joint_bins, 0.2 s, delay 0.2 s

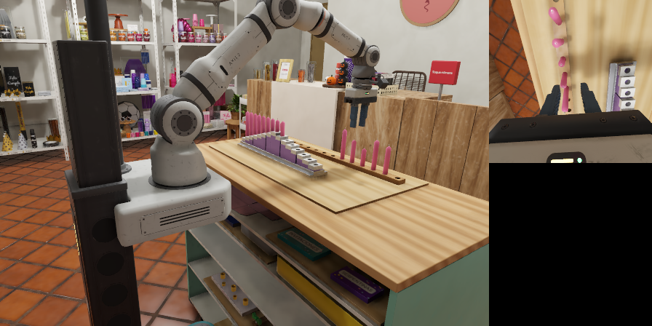R joints 3 42 73 0 66 -93, 706 -33 175, 0 1 -100, -100 1 0, 34. Torso joints 536. Base. Camera -245 -820 409, 50 81 -31, 85 -52 1

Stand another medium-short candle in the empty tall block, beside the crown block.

129 139 132 128 114 127 79 128 128 128 128
